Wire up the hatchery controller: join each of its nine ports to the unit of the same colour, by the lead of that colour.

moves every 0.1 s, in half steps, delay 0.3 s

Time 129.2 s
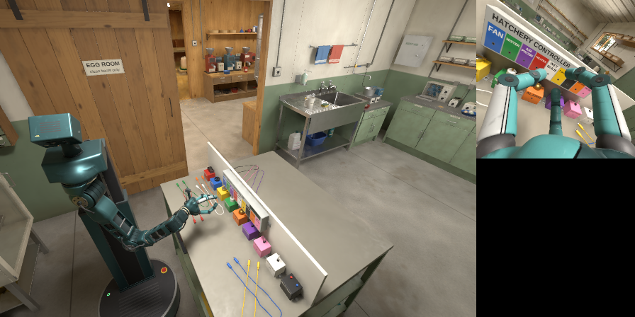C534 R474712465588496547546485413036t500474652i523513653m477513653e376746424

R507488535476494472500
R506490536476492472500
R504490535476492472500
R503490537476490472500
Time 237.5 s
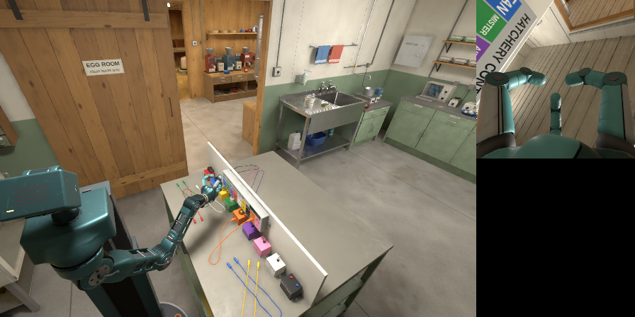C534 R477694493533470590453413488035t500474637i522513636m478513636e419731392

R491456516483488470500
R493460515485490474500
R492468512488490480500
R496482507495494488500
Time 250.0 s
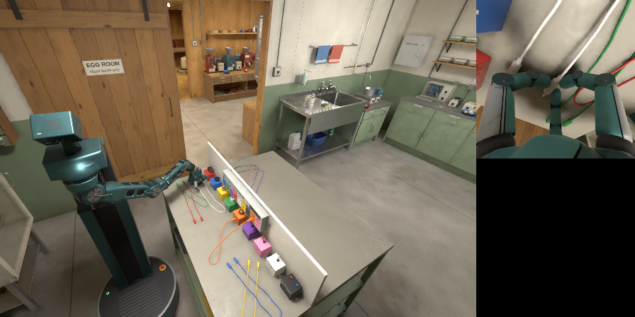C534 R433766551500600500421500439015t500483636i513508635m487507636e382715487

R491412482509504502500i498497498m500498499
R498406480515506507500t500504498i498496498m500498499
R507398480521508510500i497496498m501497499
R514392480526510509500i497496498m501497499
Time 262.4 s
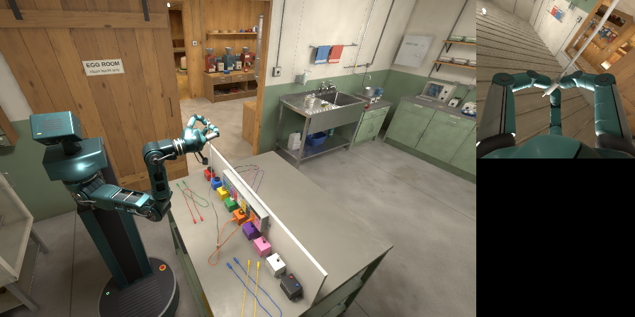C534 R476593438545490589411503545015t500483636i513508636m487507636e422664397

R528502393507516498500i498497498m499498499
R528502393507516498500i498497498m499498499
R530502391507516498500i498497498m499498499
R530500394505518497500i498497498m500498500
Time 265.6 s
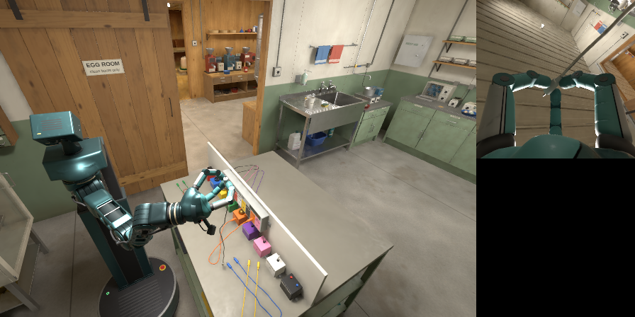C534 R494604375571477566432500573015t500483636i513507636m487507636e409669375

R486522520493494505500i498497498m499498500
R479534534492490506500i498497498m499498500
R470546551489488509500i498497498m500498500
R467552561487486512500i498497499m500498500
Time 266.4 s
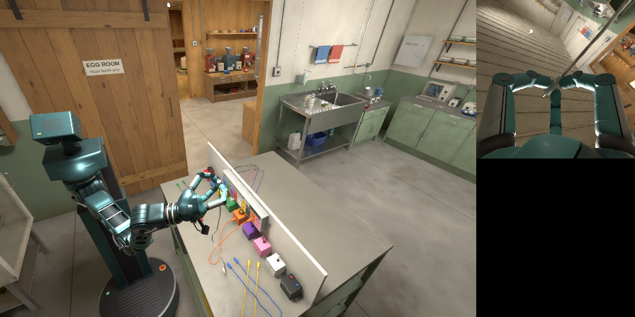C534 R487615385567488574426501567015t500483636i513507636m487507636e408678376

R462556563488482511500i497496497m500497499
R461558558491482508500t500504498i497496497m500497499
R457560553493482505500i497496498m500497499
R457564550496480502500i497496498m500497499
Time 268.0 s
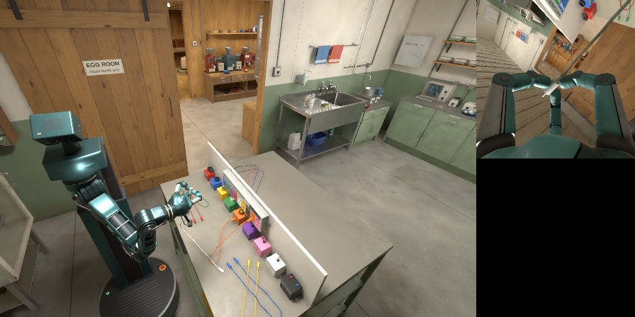C534 R450669434518522596402501519014t500483636i513507636m487507635e401719395

R491516516i498497498m499498500
Ri498497498m500498500
Ri498497498m500498499
Ri498497498m500498499
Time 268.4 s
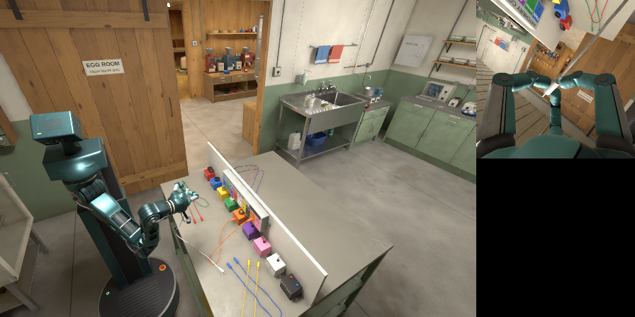C534 R444680444509534594400501509015t500483636i513507636m487507636e401722401

Ri498497498m500498499
Ri498497498m499498500
Ri498497498m499498500
R499502502499500502500i498497498m499498500
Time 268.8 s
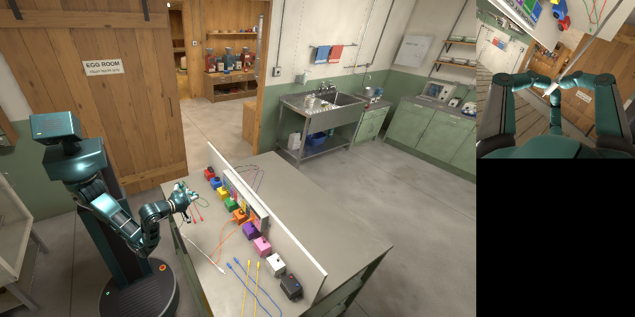C534 R444680444508534593400501509015t500483636i513507636m487507635e401722401

R497522521492498501500i498497498m500498500
R498548548483496501500i498497498m500498500
R501562567479496503500i498497498m500498500
R507564569477498502500i498497498m500498500
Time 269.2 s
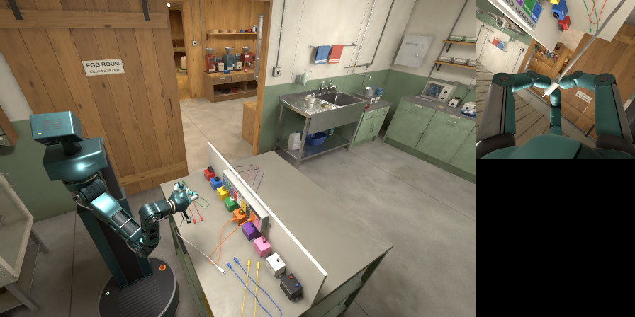C534 R444681444508535593400500509015t500483636i513507636m487507635e401723402

R511564567477500502500i498497499m499498500
R511564564477502502500i498497499m499498500
R510562559477504502500i498497498m500498499
R513560553478506505500i498497498m500498500
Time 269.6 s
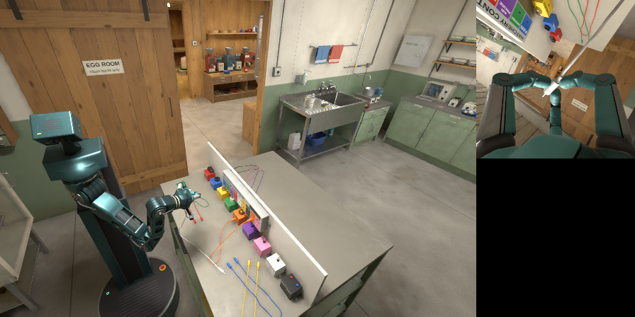C534 R444694457506549587400500506015t500483636i513507636m487507636e400728416

R516558540477512509500i498497498m500498500
R518556526477518512500i498497498m500498499
R520552514477524512500i498497498m500498499
R521550510477526515500i498497498m499498499
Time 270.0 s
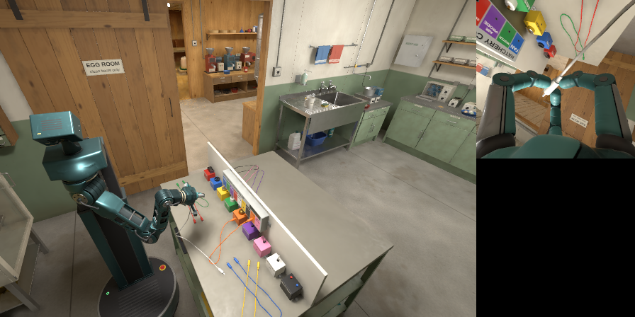C534 R447708469507563578401498510015t500483636i513507636m487507636e398731428

R519550508477528515500i498497498m500498500
R521550510477528515500i498497498m499498500
R522552508476528513500i498497498m500498500
R522552508476526513500i498497498m500497499
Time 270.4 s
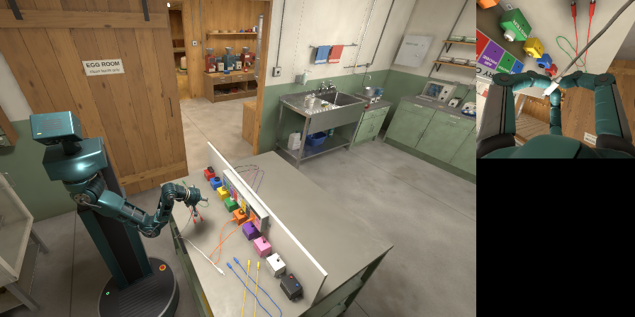C534 R451718472511574566403492525015t500483636i513507636m487507635e397732435

R522552508477526515500i498497498m500498499
R522550508477528515500i498497499m500498500
R522550508476528513500i498497498m500498500
R522552508476528513500i498497498m499498500
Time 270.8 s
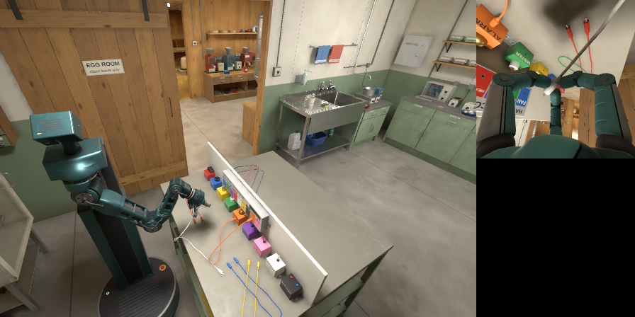C534 R456731473514587548413488547014t500483636i513507636m487507635e395732444

R522552508477528515500i498497498m499498499
R522550508478526513500i498497498m500498499
R522550508478526513500i498497498m500498499
R521550510478526513500t500504498i498497498m500497500
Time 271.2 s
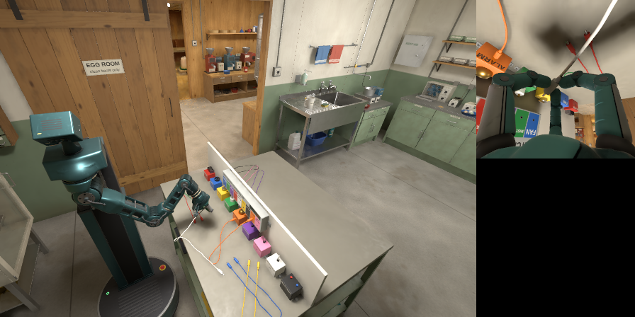C534 R460742475512595529426489566015t500483636i513507636m487507636e395729451

R521548510478526513500t500503498i498497498m500498500
R519544508480524512500t500504498i498497498m500497500
R516536506484518510500i497496498m501497499
R510528503489512507500i497496498m501497499
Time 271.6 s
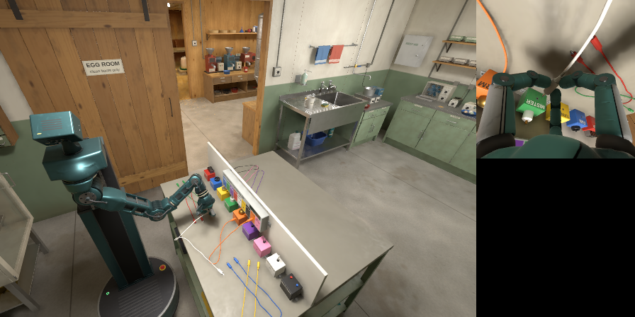C534 R464752476507599514439493579015t500483636i513507636m487507635e398725456

R504516501495508503500i498497498m500497499
Rt500503499i499497499m499498500
Ri499497499m499498500
R500498500500500500500t500503498i498497498m499498500
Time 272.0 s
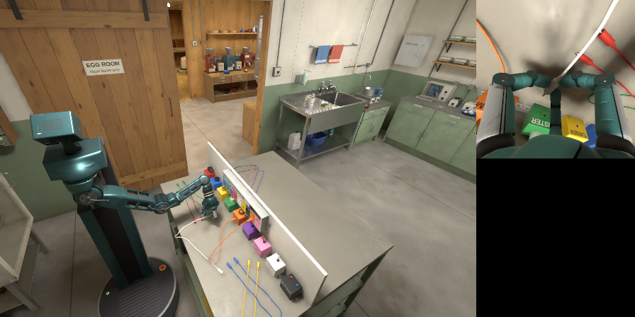C534 R468760477500600501451500587014t500483636i513507636m488507636e402717461

Ri498497498m499498500
Ri498497498m500498499
Ri498497498m500498499
Ri498497498m500498499
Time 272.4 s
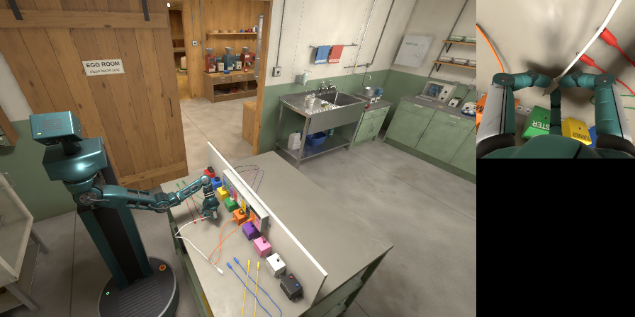C534 R468760477500600500452500588015t500483636i513507636m487507636e403717462

R500500500i499497498m499498500
R506504502i499497498m499498500
R512510505i498497499m499498500
R522518511i498497499m500498500
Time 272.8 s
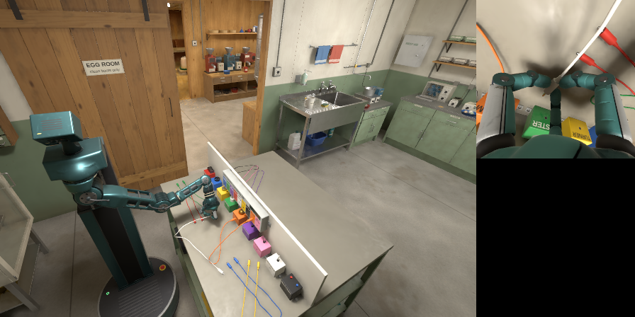C534 R468760477500600500452500588014t500483636i513507636m487507635e403717462

R530526515i498497499m500498500
R531526516i498497498m500498499
R528526513t500504498i498497498m501497499
R521524510i497496497m501497498
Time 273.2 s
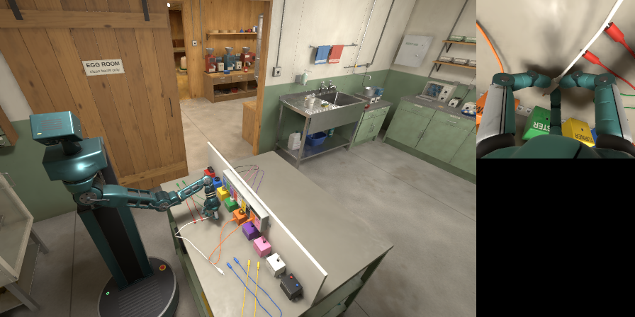C534 R471763479500600500452500588015t500483636i513508636m487507636e406712463

R510522506t500504497i497496497m501497498
R503518503t500504498i498497498m500497500
R502512501t500502499i499498499m499499500
R502508501t500501500i500499500m500499500
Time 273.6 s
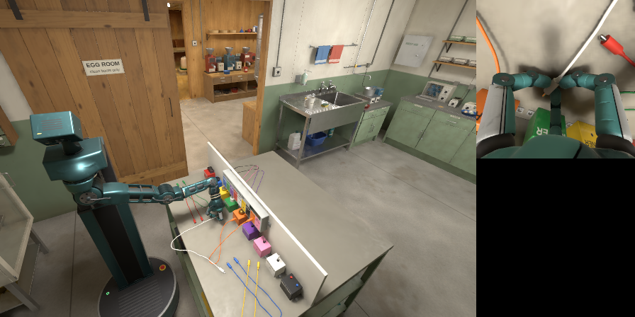C534 R476769481500600500452500588014t500483636i513507636m488507635e411702466

Rt500499500m500500499
Ri501501500m499501500
R498500499t500498500i502501500m498501500
Rt500498500i503501500m497502500
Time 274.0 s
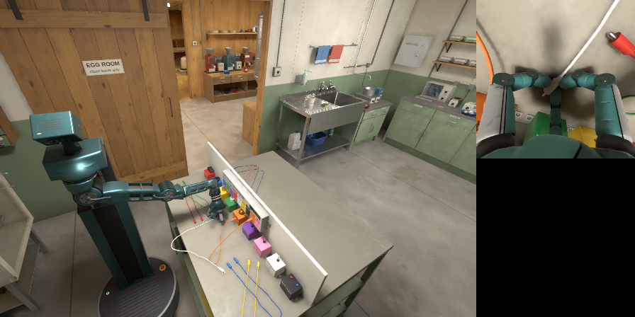C534 R477771482500600500452500588015t500482636i513508636m487507636e411700466

Rt500495500i505503500m495503500
Rt500493500i507504500m493504501
hold
Rm496502501
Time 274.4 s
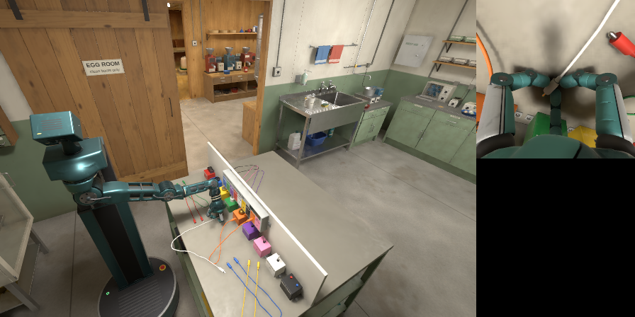C534 R477771482500600500452500588020t500480636i515509636m485509635e411700466

hold
hold
hold
hold
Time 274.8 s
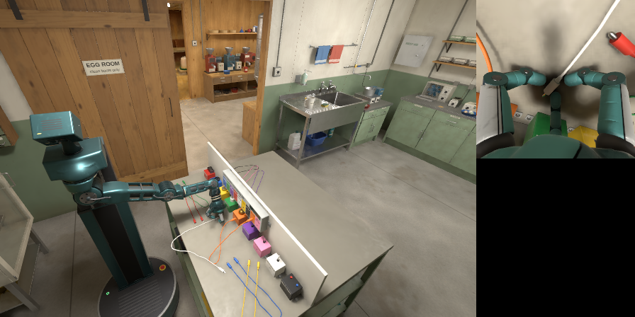C534 R477771482500600500452500588034t500474636i522512636m479512636e411700466

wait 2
R500484500i501501500m499501500
R498468499
R493454496
R485446493
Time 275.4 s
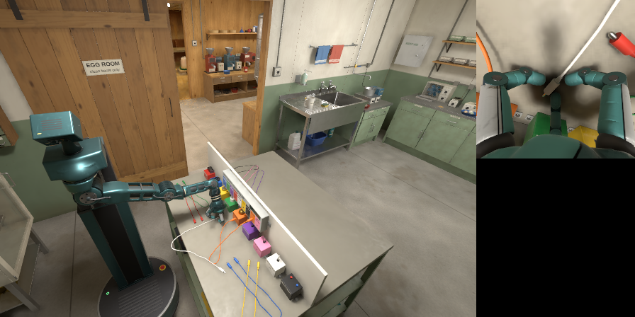C534 R477770482500600500452500588035t500473636i522513636m478513636e411701466

R481440489
R475438486
R475442486
R481452489
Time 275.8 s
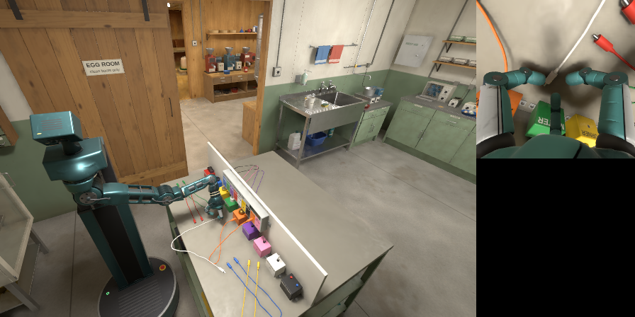C534 R474759480500600500452500588036t500473636i523513636m477513637e408708464

R490472494
R497490497499500502500
R500500500
hold
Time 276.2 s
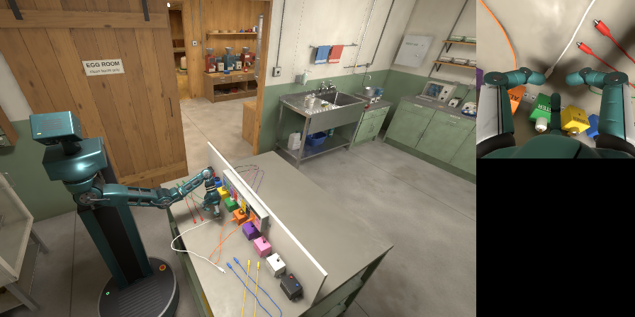C534 R470749478500600501452500588036t500473636i523513636m477513637e406711463

hold
hold
Ri500500501
Rt500494506i506503506m494504506
Rt500476515i521512515m479512515
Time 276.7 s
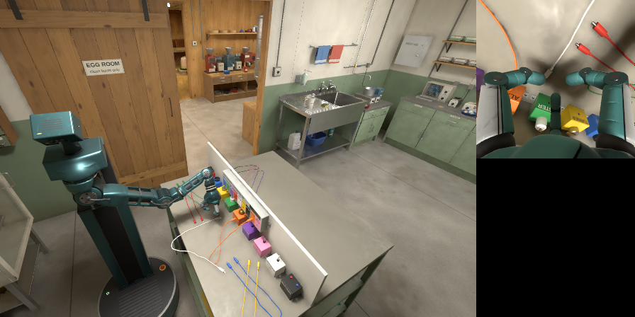C534 R470749478500600500452500588036t500473636i523513636m477513637e406711463

Rt500459516i534519516m466520516
Rt500453509i539522510m461522510
Rt500467501
Rt500483498i518510498m482510498
hold
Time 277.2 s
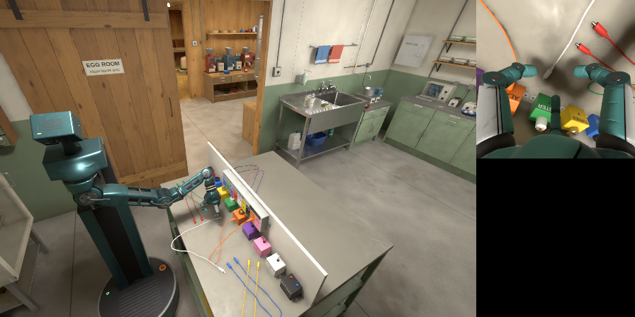C534 R470749478500600500452500588098t500441653i549528653m451528653e406711463

hold
Rt500499500
hold
Rt500506500i498499500m502499500
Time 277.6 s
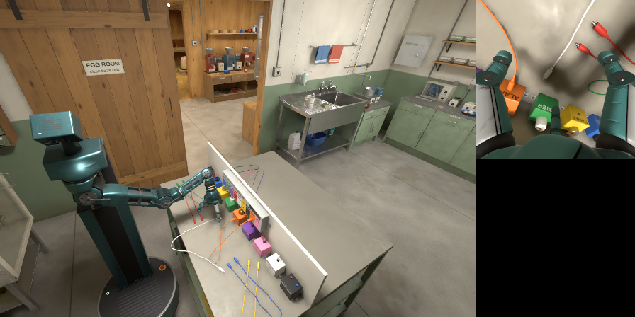C534 R470749478500600500452500588148t500416652i572542653m428542653e406711463

R502500494505506497500t500513500i493496500m507496500
R508502488511512493500t500512500i490494500m510494500
R513502482518518489500t500509500i490494500m510494500
R516500482522522487500t500505500i490494500m509495500
